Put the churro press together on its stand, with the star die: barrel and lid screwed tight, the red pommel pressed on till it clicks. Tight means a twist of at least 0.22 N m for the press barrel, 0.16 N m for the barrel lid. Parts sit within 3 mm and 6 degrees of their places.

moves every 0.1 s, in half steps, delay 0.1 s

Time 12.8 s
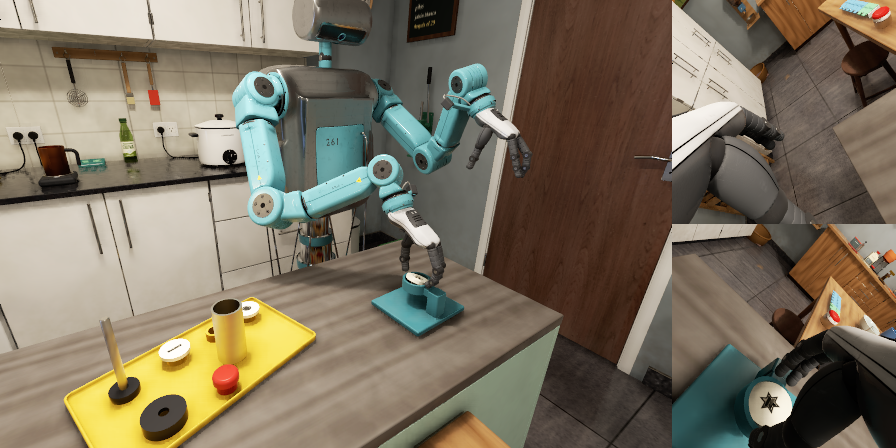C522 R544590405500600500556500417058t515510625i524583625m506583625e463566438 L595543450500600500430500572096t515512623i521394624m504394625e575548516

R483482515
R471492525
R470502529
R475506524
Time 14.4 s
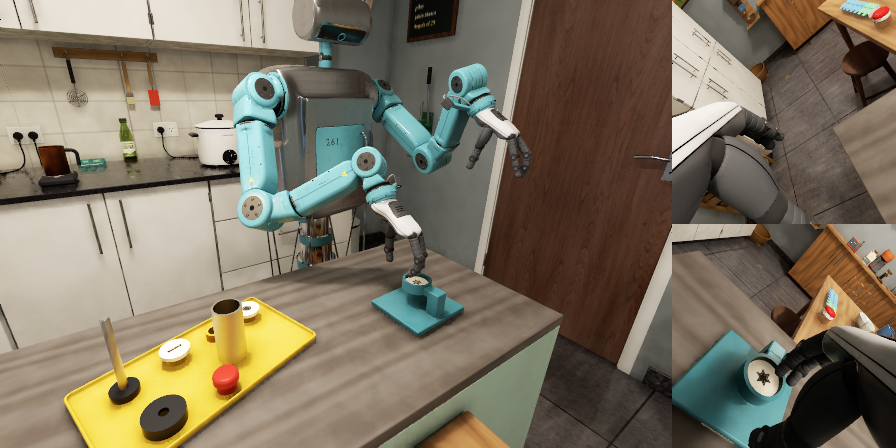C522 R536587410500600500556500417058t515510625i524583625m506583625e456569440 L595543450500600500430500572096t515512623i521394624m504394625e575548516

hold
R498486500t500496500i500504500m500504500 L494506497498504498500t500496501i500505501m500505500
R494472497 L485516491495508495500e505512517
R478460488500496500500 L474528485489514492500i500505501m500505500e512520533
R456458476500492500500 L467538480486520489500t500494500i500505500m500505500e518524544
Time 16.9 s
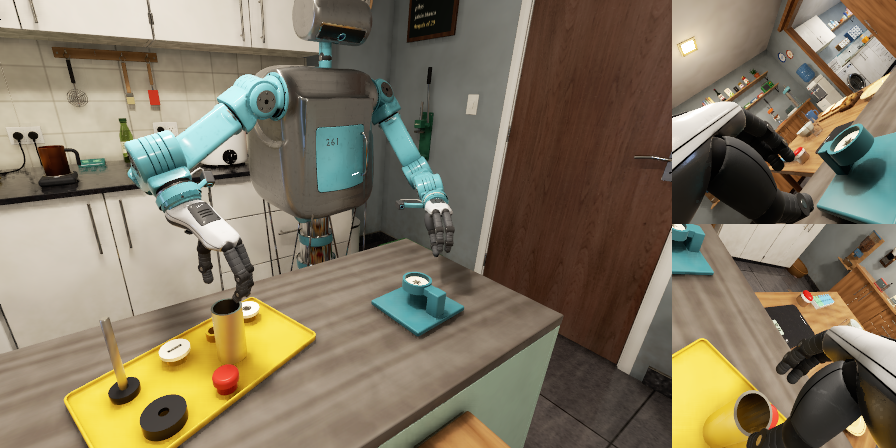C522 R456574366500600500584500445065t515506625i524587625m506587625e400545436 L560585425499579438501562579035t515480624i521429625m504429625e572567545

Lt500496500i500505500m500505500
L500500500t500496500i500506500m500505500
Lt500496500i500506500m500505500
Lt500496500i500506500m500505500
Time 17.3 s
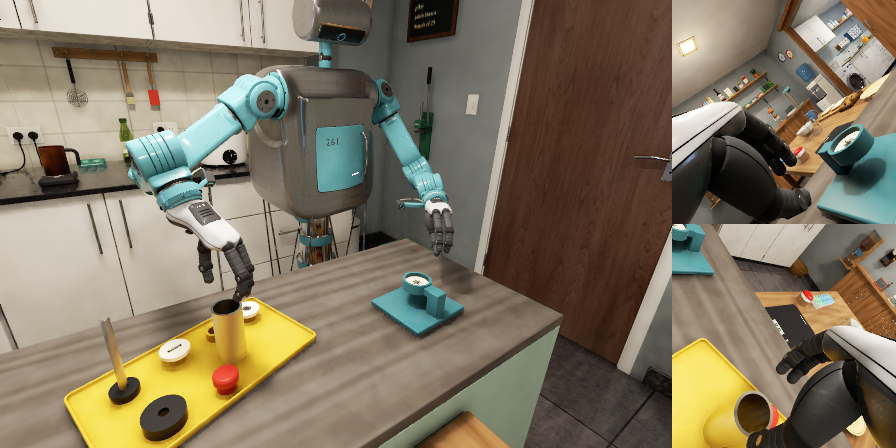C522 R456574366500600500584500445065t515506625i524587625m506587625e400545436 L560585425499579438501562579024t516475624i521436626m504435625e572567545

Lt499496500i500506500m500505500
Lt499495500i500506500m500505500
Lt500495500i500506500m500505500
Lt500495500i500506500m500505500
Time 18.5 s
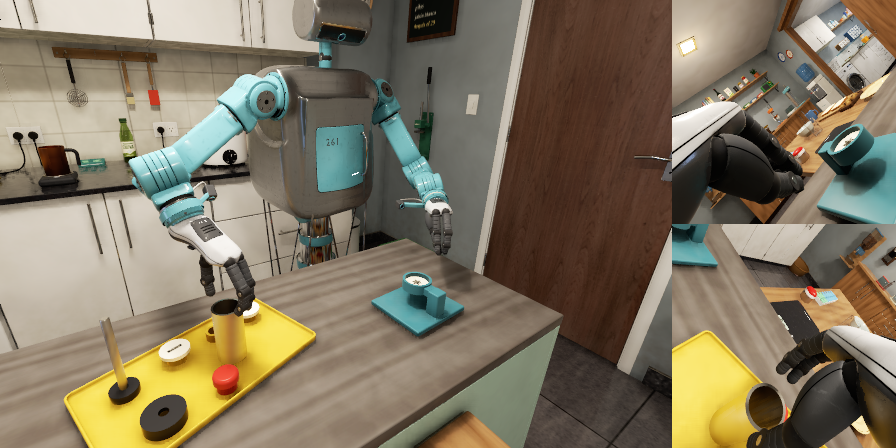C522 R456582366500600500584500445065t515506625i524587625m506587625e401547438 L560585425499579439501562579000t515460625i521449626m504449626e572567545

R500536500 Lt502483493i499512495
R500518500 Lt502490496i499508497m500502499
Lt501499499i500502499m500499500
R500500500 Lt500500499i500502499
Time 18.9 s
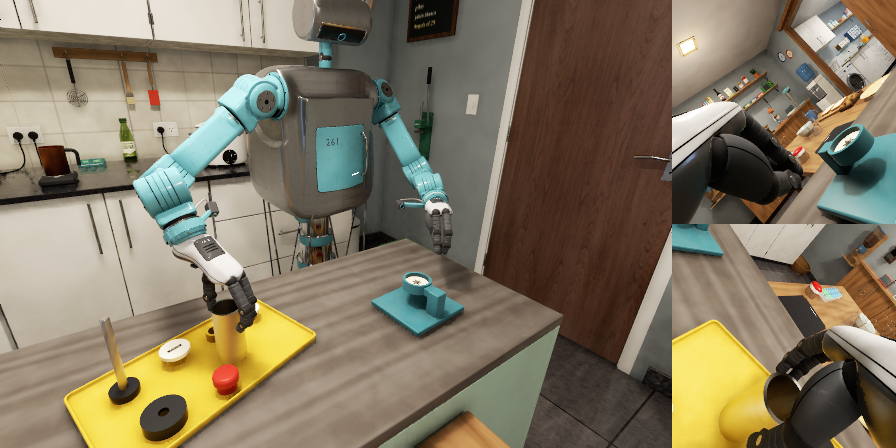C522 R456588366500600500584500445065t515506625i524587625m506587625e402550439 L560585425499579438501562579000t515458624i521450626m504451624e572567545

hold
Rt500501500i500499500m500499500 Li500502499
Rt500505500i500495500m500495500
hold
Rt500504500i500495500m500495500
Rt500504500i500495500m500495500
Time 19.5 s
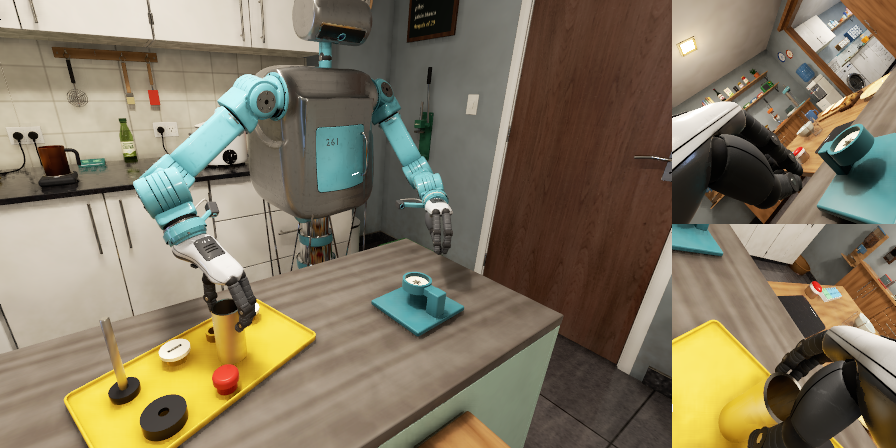C522 R456588366500600500584500445060t515509625i524584625m506584625e402550439 L560585425499579438501562579000t515459623i522449625m504451624e572567545

Rt500504500i500495500m500495500
Rt500504500i500495500m500495500
Rt500504500i500495500m500495500
Rt499504500i500495500m500495500
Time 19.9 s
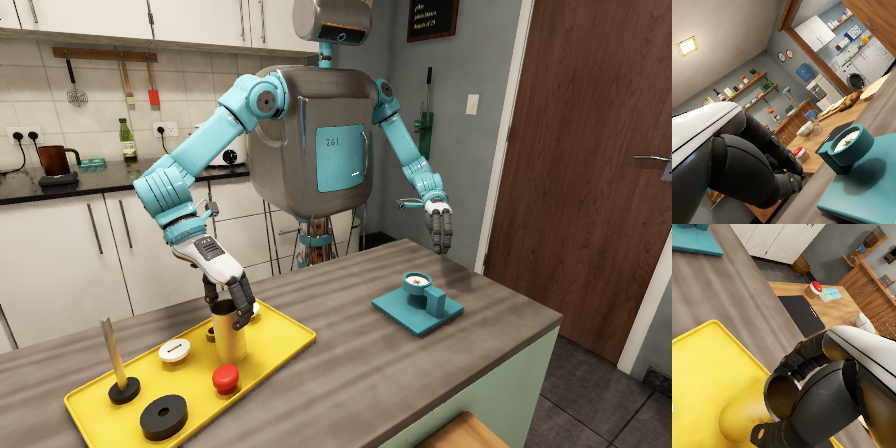C522 R456588366500600500584500445048t516514625i524577625m506578625e402550439 L560585425499579438501562579000t515459623i522449625m504451624e572567545

Rt499499500i500495500m500495500
Rt500505499i499498499m500498499
Rt501514498i499495499m500495498
Rt502522496i499493498m500493497 Lt501497499
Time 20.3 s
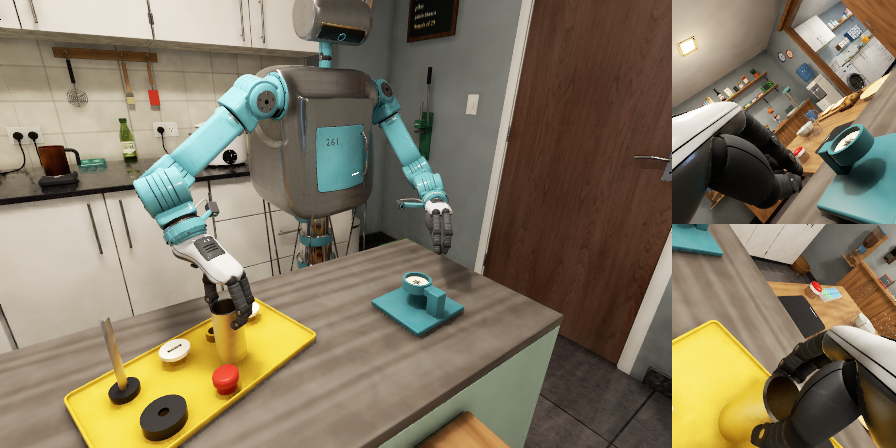C522 R456588366500600500584500445045t515513625i524573625m506574626e402550439 L560585425499579438501562579000t515459623i522449625m504451624e572567545

R500490500i499491498m500492497 L500502498t501497500i499503499
R502478500t501521496i499489498m500490497 L499506494
R511460504500492500500 L498510487
R528448513500480500500 L499516484
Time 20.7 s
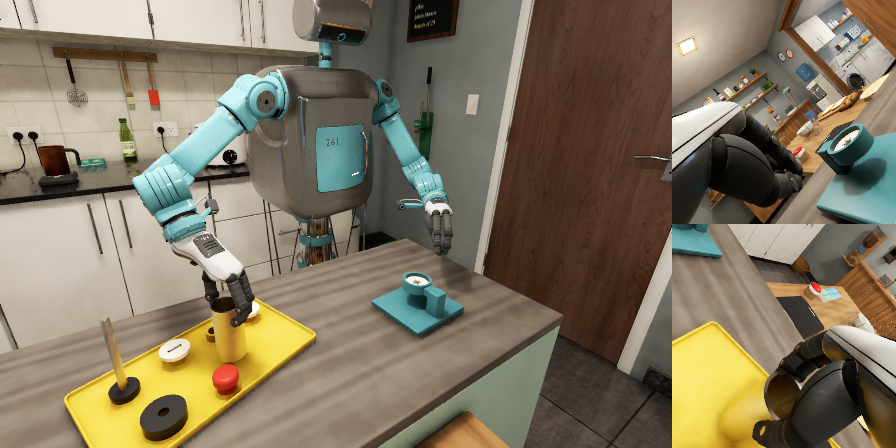C522 R456586366500600500584500445042t516516624i524574625m506574625e401549439 L560585424499579439501562579000t515459624i521449625m504450624e572567544

R551452522500464500500 L500520478t501497499
R572464531500448500500 L501522474
R583476536500440500500e537486454 L499524471
R587480536502438500500 L499524473i500503499
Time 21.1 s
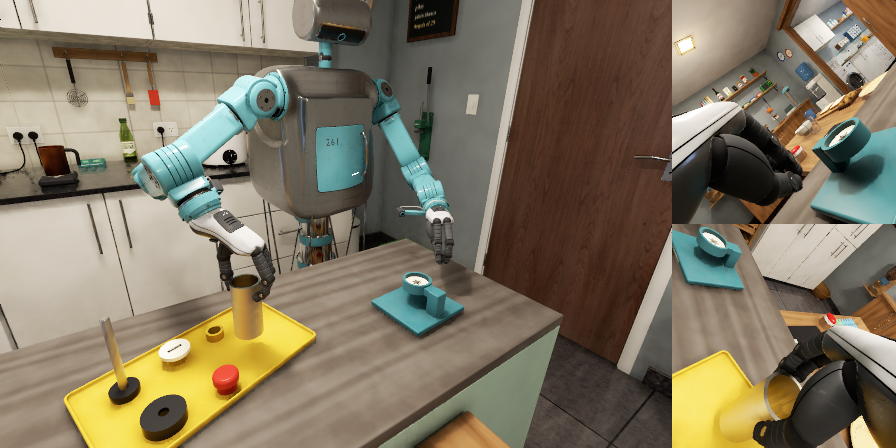C522 R466577371500600500594500467042t515516624i524573625m506574625e403545433 L560589420499579439501561579000t515459624i521449625m504450624e570567540

R587482536502436498500 L499524473
R587482538500436498500 L499524473
R588482539500438498500 L499524471t500498499
R587482538500438500500 L499526473
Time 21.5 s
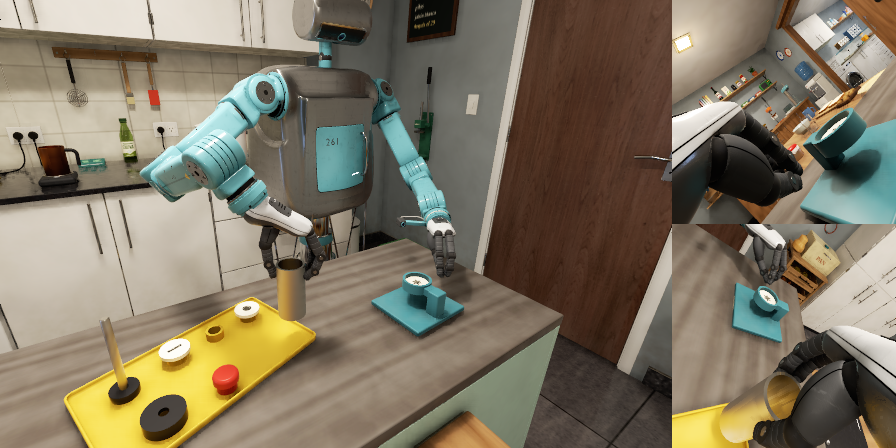C522 R482574378500600500600500507042t515516624i524573625m506574625e415543423 L560594415499579438501562579000t515459624i522449625m504450624e568566534

R587482538500438500500 L500524480
R587480538500438498500 L499522486
R588480539500438498500 L499520492
R588482539500438500500t503521496m500490498e604474474 L499518494
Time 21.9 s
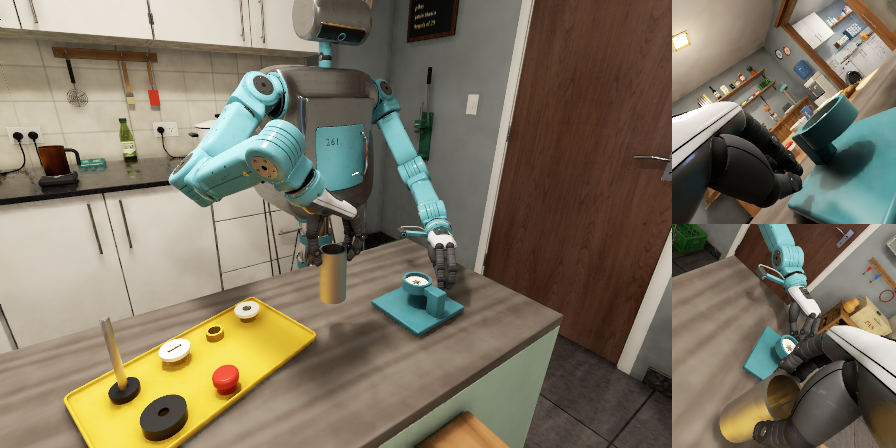C522 R502570387500600500583500555042t515516624i524573625m506574625e434543415 L560599409499579438501562579000t515459624i522449625m504450624e565564529

R587484538500438500500e600458474 L500516498
R585486536500438500500e597446479 L500514500
R587488538500438500500e604440487 L500512500
R587490538500438498500e612436498 L500510500
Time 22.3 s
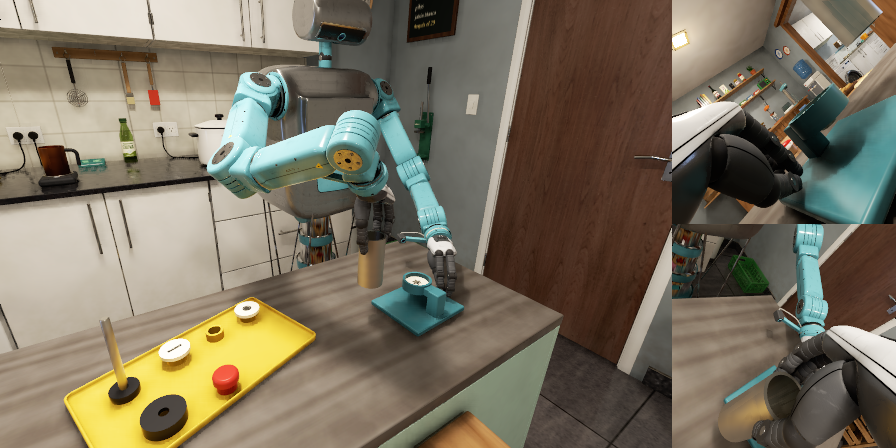C522 R520567395500600500550500587042t516516624i524573625m506574625e456535411 L560603409499579438501562579000t515459624i522449625m504450624e564564527

R585492536500440498500e621442516 L502512500t501497499m500501500
R581494533500444500500e628446536 L502514500t501491497i499508497m500503499
R566498528498454500500 L502516500t502485494i498512495m500506498
R545498518498468500500 L502518500t502485494i498513494m501506497
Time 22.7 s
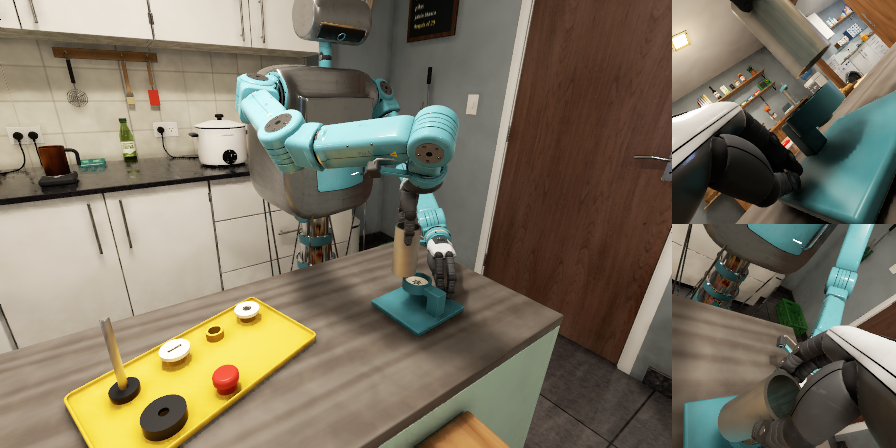C522 R538565403500600501508499600042t516516624i524573625m506574625e481523414 L560604408499578438501562578000t515456623i522449626m504450625e563564526

R521500508500484500500 Lt502487494
R508500501500494500500 Lt502493497i499512496m501505498
Lt501498500i499510497m500504499
Lt501501501i499509497m500503499
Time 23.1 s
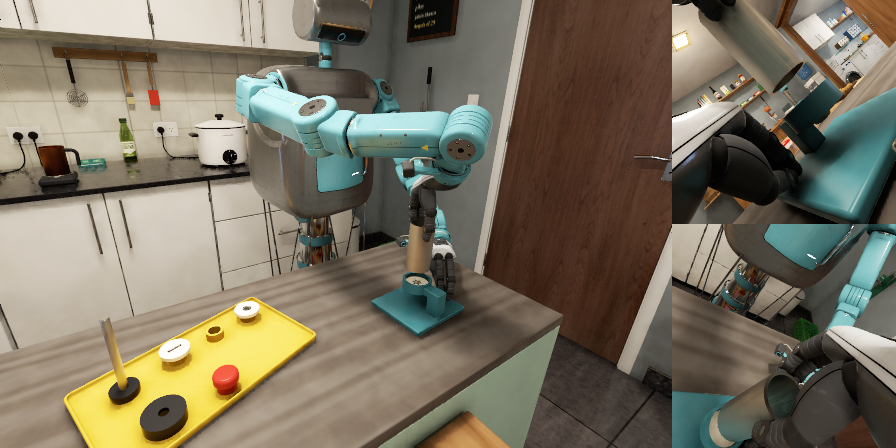C522 R544565406500600501493499600042t516516624i524573625m506574625e492518420 L560605408499578438501562578000t514453621i521448626m505451625e563564526

Li499506498m500501499
Lt502498500i499507498
Lt502497499i499507497m500502498
R501500496 Lt502496499i499508497m500503498
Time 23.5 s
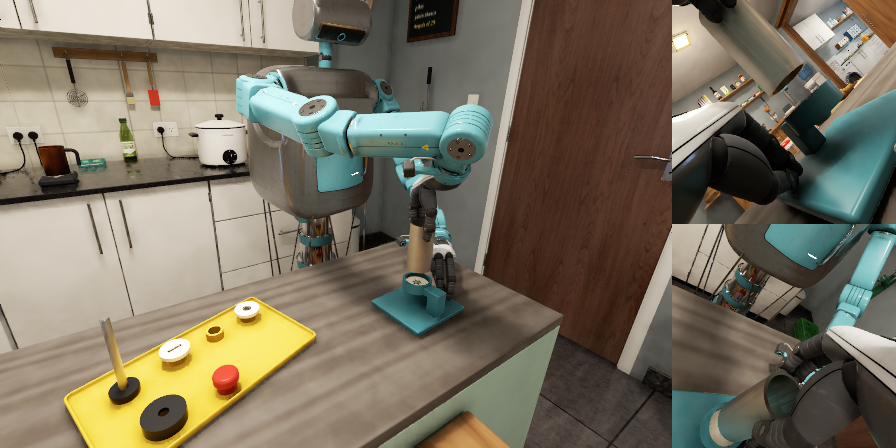C522 R544565406500600500493500600042t516516624i524573625m506574625e492518420 L560604408499578438501562578000t514454622i521448626m504450625e563564526

Lt502495499i499510496
Lt502495498m500504498
R500502498 Lt502494498i498511496
Lt502494497i498511496
Lt502494497
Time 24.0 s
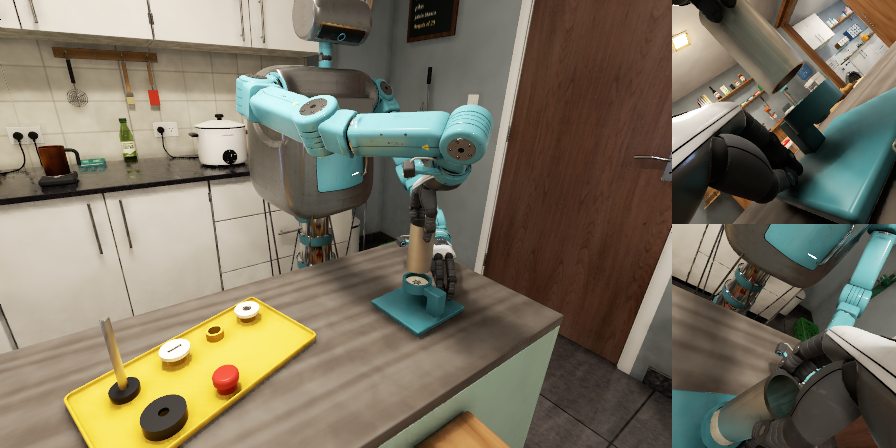C522 R544565406500600500493500600042t516516624i524573625m506574625e493517420 L560605408499578438501562578000t514452622i522447626m504450625e563564526

R500504498 Lt502493496i499512495m501505498
R502514500 Lt502497498
R502524500 Lt501501500i499508497m500503499
R500528498t501521496 Lt501501501
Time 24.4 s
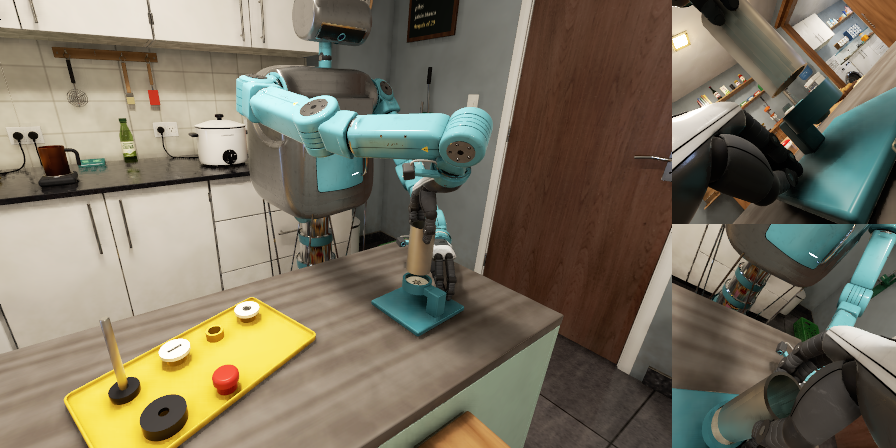C522 R544566406500600500493500600042t516516624i524573625m506574625e493518420 L560605408499578438501562578000t514453621i522449626m504450625e563564526

R500526498
R502520498 Lt502500501i499509497
R502516498 Lt502499501i499507498m501502499
Lt502498500
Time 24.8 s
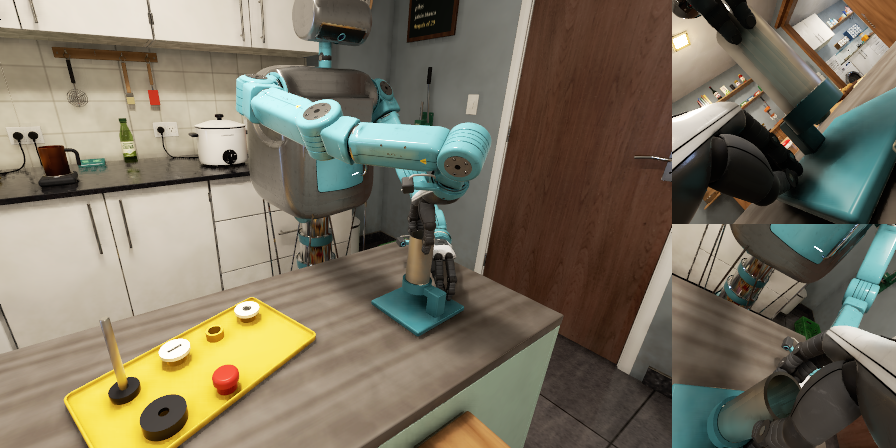C522 R544571406500600500493500600042t516516624i524573625m506574625e494519422 L560605408499578438501562578000t514453621i522448626m503450625e563564526

Lt502497500i498508497
Lt502497499i498509496m500503498
Lt502496498m500504498
L502514500t502494498i499510496
Lt503493498i499510496m501504498
R500504498500512500500 Lt503492498
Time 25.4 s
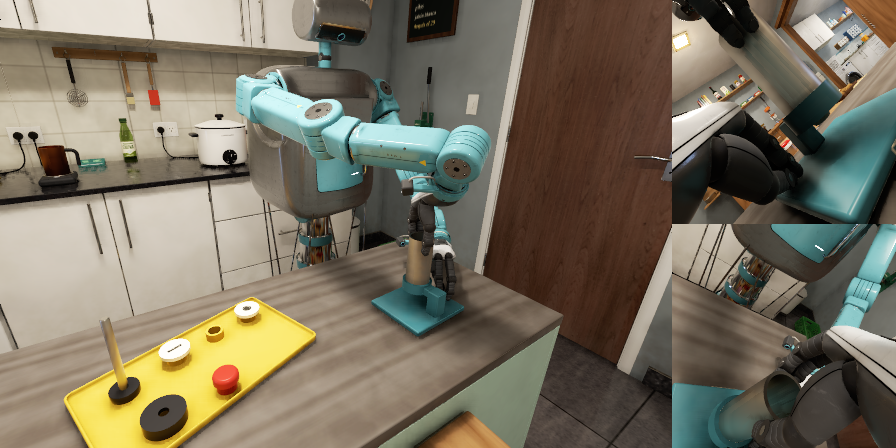C522 R544572406500600500493500600042t516516624i525574625m506574625e495519422 L559605408499578438501562578000t513453622i522450625m504450625e563564526

R500502498500528500500 Lt503498500i498505498m501503499
R500502498500550500500e430534463 Lt501505501i499501500m500500499
R502504498500570500500 Lt501506501i500501500m499500500
R503504496500588500500 Lt501503500m499501499
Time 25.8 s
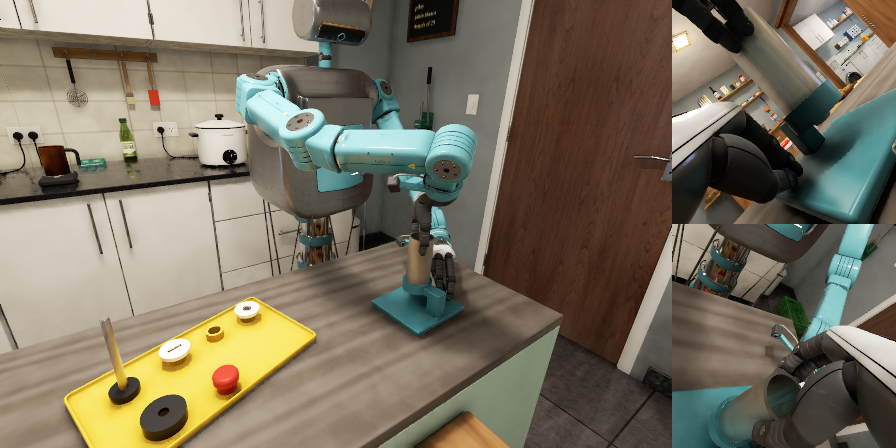C522 R544572406500600500512500599042t516516624i525573625m506574625e487524417 L559604408499578438501562578000t513453622i522449626m504449626e563564526

R501504496500604500500 Lt501496498i500508497m500504499
R501502496500612500500e382542478 Lt502490495i499512495m501506497
R501502496500614498500 Lt502493497i498513495m501507498
R501502496500612498500 Lt501497499i497508497m501505498
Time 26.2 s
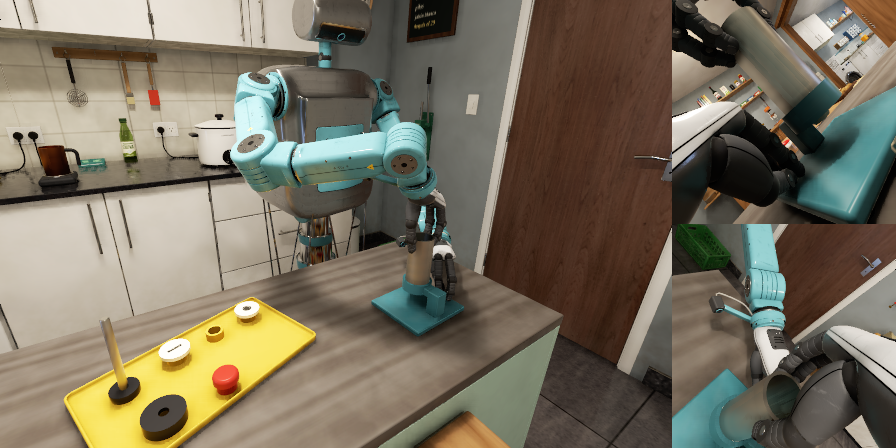C522 R544572405499600499573501568042t516516624i525573625m506574625e464533411 L559605408499578438501562578000t514453621i524451625m503449626e563564526

R501502496500610498500 Lt501501501i497504498m501503499
R501502496500608498500 Lm501503499
R501502496500606498500 Li498505498
R500504498500608498500 Lt502500501
